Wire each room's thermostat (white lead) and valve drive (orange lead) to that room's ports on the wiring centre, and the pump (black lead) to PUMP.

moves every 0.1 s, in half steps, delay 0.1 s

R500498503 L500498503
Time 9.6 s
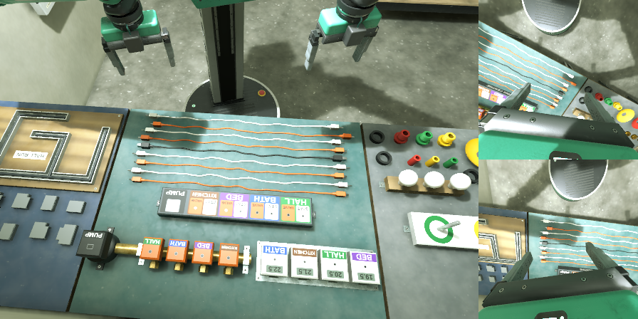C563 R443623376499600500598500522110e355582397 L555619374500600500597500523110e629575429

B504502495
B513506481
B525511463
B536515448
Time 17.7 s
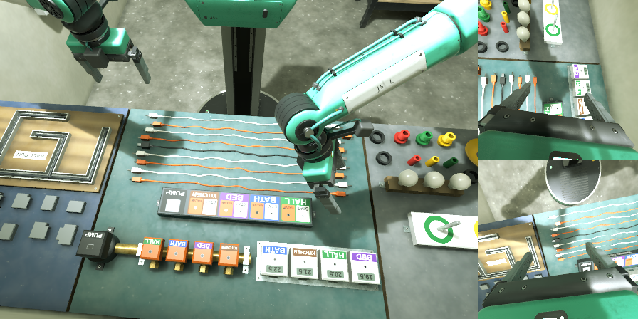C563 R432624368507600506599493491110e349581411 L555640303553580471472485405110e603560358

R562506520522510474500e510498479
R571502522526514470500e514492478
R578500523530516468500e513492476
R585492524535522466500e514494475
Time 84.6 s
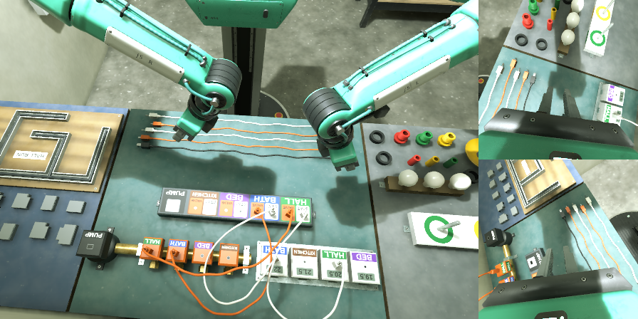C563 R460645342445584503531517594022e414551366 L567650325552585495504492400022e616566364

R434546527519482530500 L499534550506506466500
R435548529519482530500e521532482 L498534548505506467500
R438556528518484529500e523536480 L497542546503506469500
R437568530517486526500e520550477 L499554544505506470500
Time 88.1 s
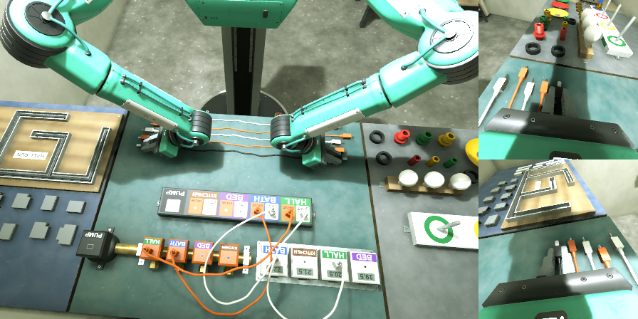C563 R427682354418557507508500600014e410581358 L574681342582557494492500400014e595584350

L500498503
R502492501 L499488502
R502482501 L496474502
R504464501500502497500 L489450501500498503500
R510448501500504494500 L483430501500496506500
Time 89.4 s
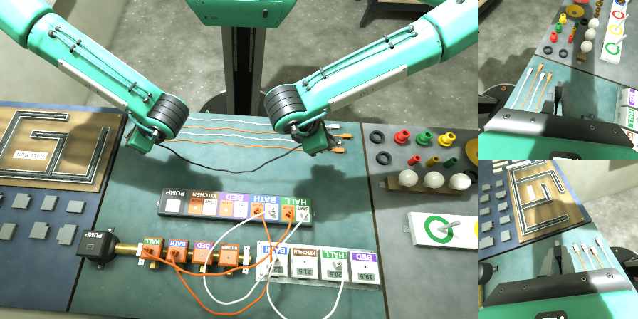C563 R428650342442577526532492594014e391561371 L553640334557580517517508402014e603563357

R488442455504516477500 L442422479509482532500e493470508
R488440453504514477500 L440422477510484535500e486460509
R487440454505512476500 L437424477508488536500e488472505
R485440453507512474500 L432428475508490536500e486490498
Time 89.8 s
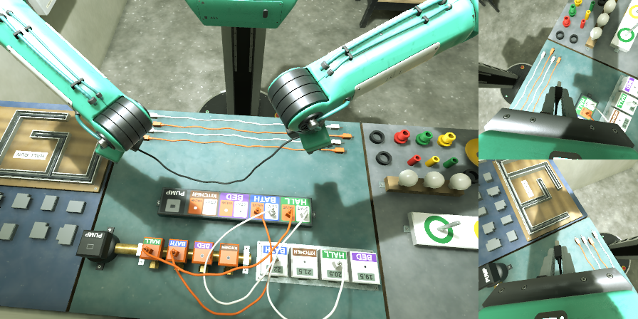C563 R425639333458584534539483590014e386559375 L542626330536589527525519405014e602557359

R485438450504508474500 L421442471508490536500
R486438448502504473500 L410460469505492536500
R486436446499502470500 L402476470504496538500e460522476
R485436444498500469500 L396488470501500538500e456526475
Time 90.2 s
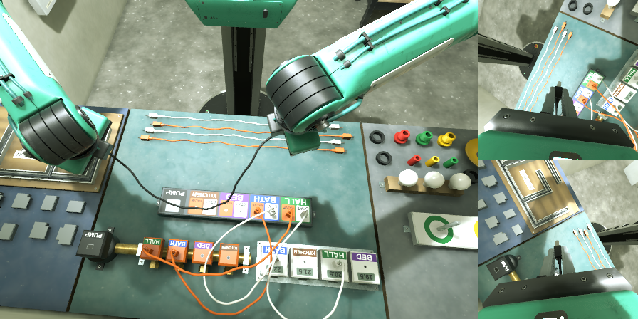C563 R422626322477589538539472588014e383559377 L524615323509594533524530408014e598557357

R484442439495496466500 L392494469498502538500
R484452433490494465500 L392496469496504539500
R485470429488494465500e516518482 L396496470491506537500
R486480427485492466500e520522477 L397498472488506535500
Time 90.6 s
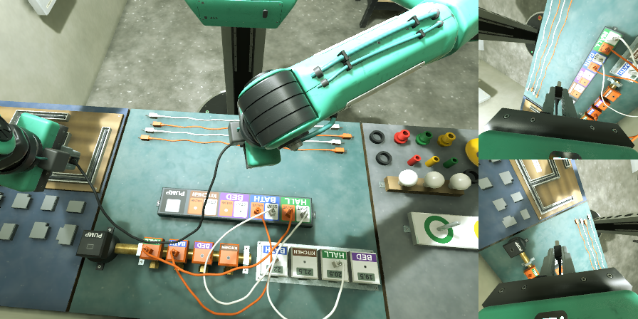C563 R418615306503594533528468590014e384562376 L499613315481593532511534407014e586564351

R488488431482492469500e520526477 L405498475485506529500
R488494434479494469500e517528480 L411498478484508528500
R489496440478494468500 L415498479483508525500
R489498443478494468500 L419498480482506524500
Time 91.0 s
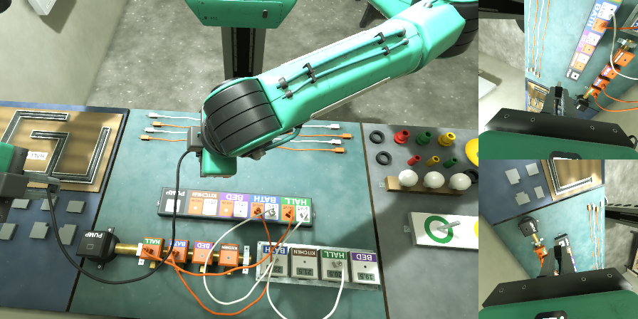C563 R415613293521595522517474595014e386565373 L481613310466591525500527404014e579568349

R489502445477494469500 L421500481480504523500
R491508447475496471500 L424502481479504521500
R491526455475498471500 L425518483479502521500e463526491
R494546468478498470500 L434538485480502520500e470532492
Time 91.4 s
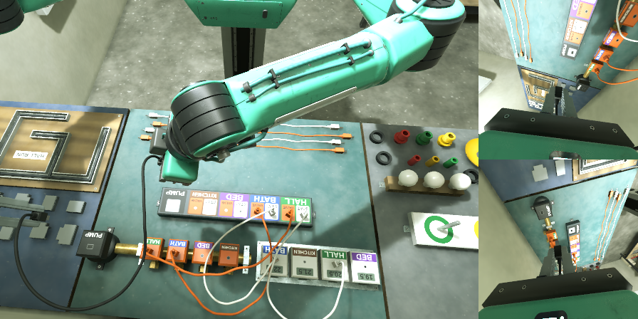C563 R412615280542590508509487599014e387572370 L464614306453587514494513401014e571572347

R494564482481498476500 L457570492483502517500e489550491
R497574495485500481500 L480596499487500512500e505562491
R502578501491500489500 L499608502e512566495
R503576505495500496500 L505610504496500505500e502566494
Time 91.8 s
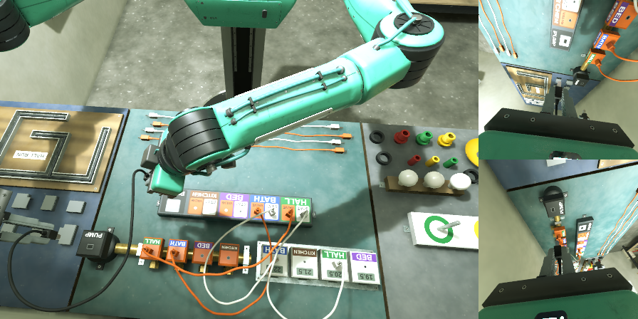C563 R410629277556583497507499600014e382583372 L455630304444582505493501400014e569581345

R505576504 L503608503e497562497
R500576503 L503608503e490560499
R500570503 L503594503
R500556503 L503578503
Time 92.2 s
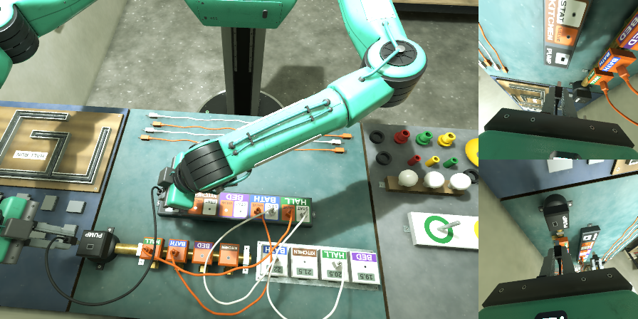C563 R411646277557582496507500600014e380592372 L455654304443582504492500400014e569593345

R503540505 L503558503
R505526504 L503540503
R505514504 L503522503
R503506503e515502492 L503512503
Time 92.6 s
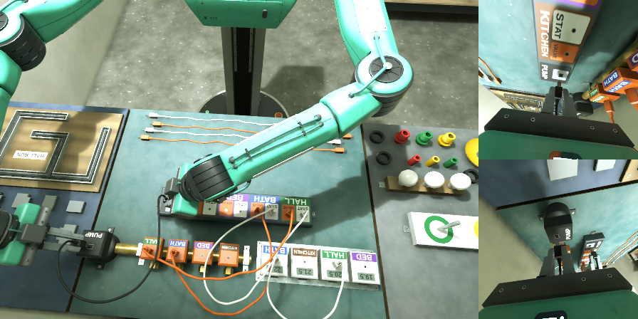C563 R411655277557582496507500600014e381597372 L456665304443582504492500400014e568601345

R502502504
hold
L500498503
R503496503
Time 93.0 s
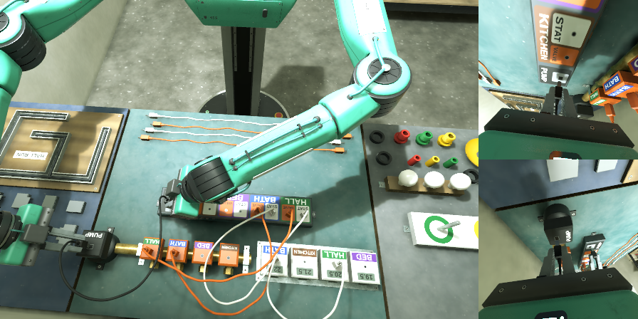C563 R411656277557582496507500600014e381597372 L456667304443582504493500400014e568603345

hold
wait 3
L504496501
R505496504 L506496502
hold
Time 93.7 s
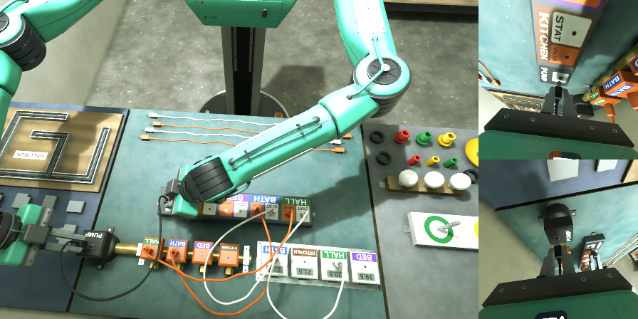C563 R411656277557582496507500600014e381597372 L456667304443582504493500400014e568603345

hold
hold
R503502505 L504504501
R505508504498502499500 L506510500500500503500
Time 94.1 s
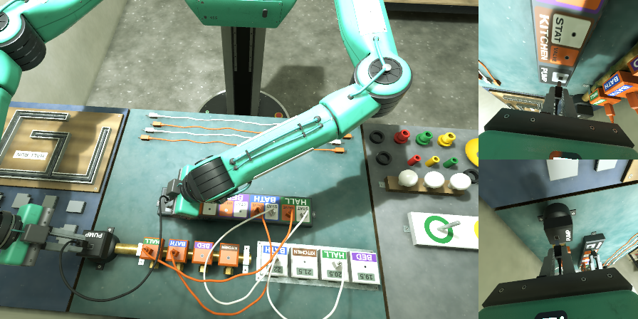C563 R411655277557582496507500600014e381597372 L456667304443582504492500400014e568602345

R505512504 L506512500
R503510503 L503510500
R502508504 L502510501
R502506504 L503508503
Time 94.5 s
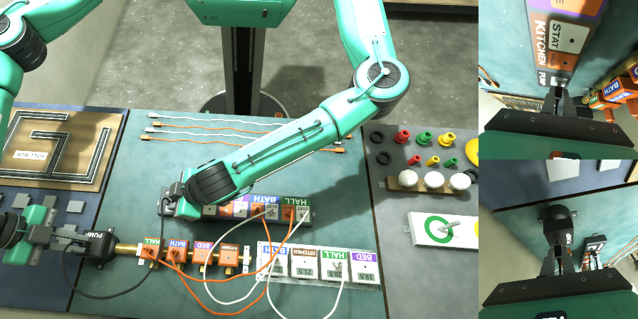C563 R411658277557582495508500600014e380598372 L456669303442581505492500400014e569605345

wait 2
R505500504
hold
L503502503
R503506505 L502508501
R502514504 L502514501e487508499
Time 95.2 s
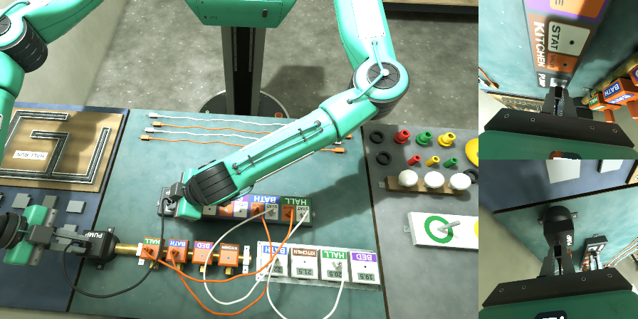C563 R411659277557582495508501600014e380599372 L457670303441581504493500400014e569606345

R502520504 L502520501e487506499
R503522503 L502524501e489512501
R503528503 L502530501
R503534503 L502536501
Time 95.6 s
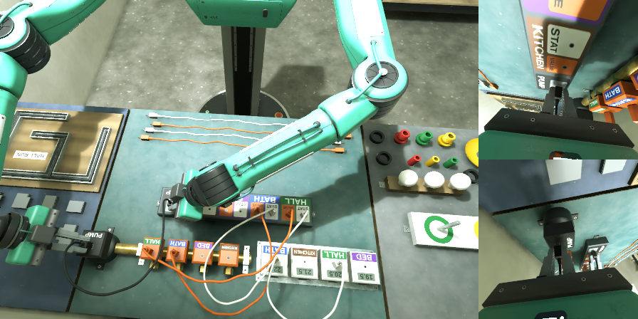C563 R411660277558581494508501600014e381600372 L457671303441580504493500400014e568606345

hold
R502526504503500503500
R502520504 L502522501
R502512504 L500514503
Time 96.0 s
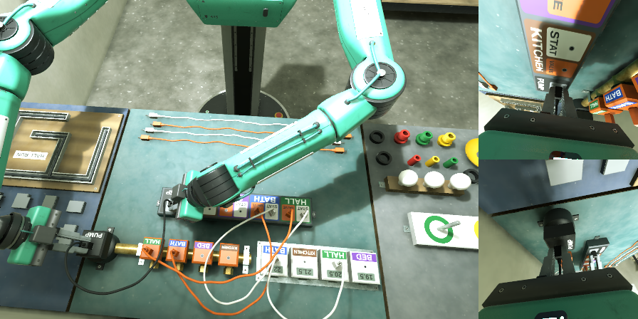C563 R411661277558581494508501600014e382602371 L457672303440580504493499400014e568608346

R502504504 L502506501
R503498505 L502500501
R503496505e505492494 L503498503
R503494505 L503496503
